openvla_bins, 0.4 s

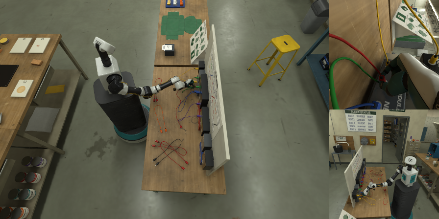R 291 -236 1814, 77 38 51, 12 -88 46, 2, tips 12 36 123, 17 60 125, 7 45 62, -10 43 56, -22 42 51. Base. Camera 1562, -5 -47 -88

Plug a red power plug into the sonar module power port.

130 129 128 127 132 128 0 128 128 128 128 128 128 128 128 128 128 128 128 128 128 128 128 128 128
